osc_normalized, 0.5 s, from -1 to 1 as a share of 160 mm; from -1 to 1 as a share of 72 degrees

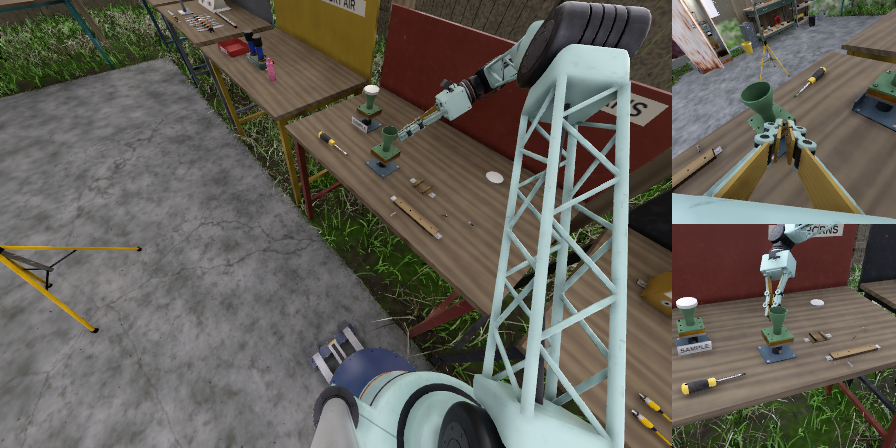R 906 362 132, -44 65 -62, 90 32 -31, 8. Camera 43 241 710, 49 25 -84, 45 -89 0

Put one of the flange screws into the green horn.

[0.007, 0.220, 0.024, -0.003, -0.256, 0.464, 1.00]
